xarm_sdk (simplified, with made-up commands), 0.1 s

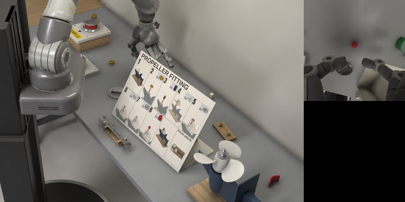R 399 393 129, -1 0 -100, 79 -61 0, 33, tips 0 -29 158, 30 124 157, 0 27 160, -30 123 159. Base. Camera 318 -1370 1308, 6 78 -62, 100 -3 5
arm.set_servo_cartesian([398.9, 392.5, 129.2, -179.8, 0.3, 52.3])
arm.set_gripper_position(182)
arm.move_thumb(0.0, -29.1, 157.7)
arm.move_index(30.3, 124.2, 157.0)
arm.move_middle(0.0, 26.9, 160.3)
arm.move_ring(-30.3, 122.8, 158.8)
base.move(0.0, 0.0, 0.0)

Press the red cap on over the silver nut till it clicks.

arm.set_servo_cartesian([399.1, 392.1, 129.6, -179.8, 0.0, 52.3])
arm.set_gripper_position(183)
arm.move_thumb(0.0, -29.2, 157.8)
arm.move_index(30.3, 123.7, 157.5)
arm.move_middle(0.0, 27.0, 160.2)
arm.move_ring(-30.3, 125.0, 157.0)
base.move(-0.2, 0.0, 0.0)
